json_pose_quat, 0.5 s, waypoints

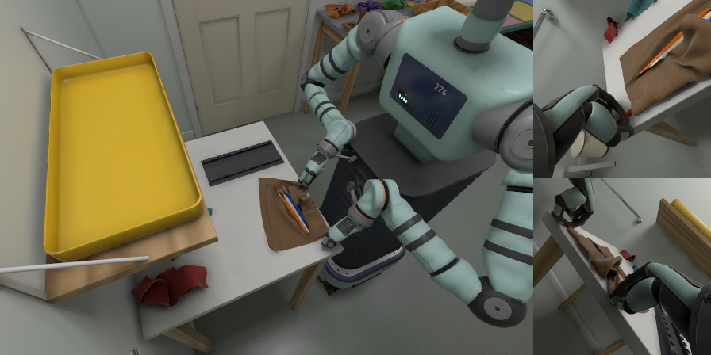R 349 -50 12, 39 15 -91, 85 31 42, 1, tips 13 31 104, 18 44 105, 4 47 104. L 367 143 -3, 0 0 -100, -98 -21 0, 0, tips 15 -31 90, 16 -45 91, 5 -38 53. Base. Camera 676 337 709, -26 -53 -80, -91 40 3
{"right": {"position": [0.349, -0.050, 0.012], "rotation": [0.122, 0.558, 0.802, 0.177], "gripper": 0.001, "thumb": [0.013, 0.031, 0.104], "index": [0.018, 0.044, 0.105], "middle": [0.004, 0.047, 0.104]}, "left": {"position": [0.367, 0.143, -0.003], "rotation": [0.001, 0.779, -0.627, 0.000], "gripper": 0.000, "thumb": [0.015, -0.031, 0.090], "index": [0.016, -0.045, 0.091], "middle": [0.005, -0.038, 0.053]}, "base": [0.000, 0.000, 0.000]}

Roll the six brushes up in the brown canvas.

{"right": {"position": [0.352, -0.051, 0.017], "rotation": [0.124, 0.557, 0.801, 0.179], "gripper": 0.000, "thumb": [0.013, 0.037, 0.102], "index": [0.018, 0.042, 0.104], "middle": [0.004, 0.046, 0.104]}, "left": {"thumb": [0.018, -0.039, 0.087], "index": [0.018, -0.037, 0.086], "middle": [0.005, -0.037, 0.053]}}
